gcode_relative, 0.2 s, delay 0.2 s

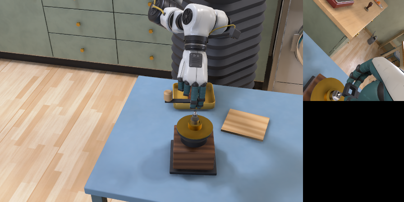R 509 -536 230, -4 -5 -100, 80 -60 0, 20, tips 15 29 124, 24 63 125, 6 64 125, -10 43 56, -22 42 51. Base. Camera 1186 -1091 902, -68 41 -61, 54 84 -3

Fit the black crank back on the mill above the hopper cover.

G91 G1 X0.3 Y-0.1 Z-14.9 A0.0 B0.0 C0.0 S5.6
